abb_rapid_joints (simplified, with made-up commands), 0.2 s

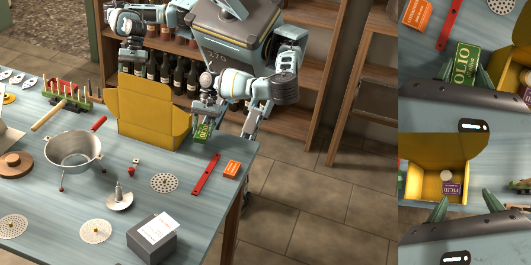R joints 110 65 -68 131 -105 75 39, 489 -226 177, 50 27 -82, 47 -88 -1, 79. L joints 129 29 -108 124 -118 88 120, 480 128 70, 47 17 -87, 36 -93 1, 52. Torso joints 367. Base. Camera 1711 898 1265, -65 -42 -64, -57 82 5
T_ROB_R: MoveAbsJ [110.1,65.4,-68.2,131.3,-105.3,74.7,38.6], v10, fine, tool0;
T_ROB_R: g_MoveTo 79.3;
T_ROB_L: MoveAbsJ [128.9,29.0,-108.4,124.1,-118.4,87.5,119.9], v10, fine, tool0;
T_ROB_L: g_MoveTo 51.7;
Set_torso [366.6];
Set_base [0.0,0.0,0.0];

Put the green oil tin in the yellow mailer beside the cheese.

T_ROB_R: MoveAbsJ [109.7,65.5,-68.4,131.3,-105.8,74.4,38.6], v10, fine, tool0;
T_ROB_L: MoveAbsJ [132.4,27.9,-104.3,128.7,-112.6,91.0,121.2], v300, fine, tool0;
T_ROB_L: g_MoveTo 41.9;
Set_torso [370.0];
Set_base [0.0,-0.1,0.0];
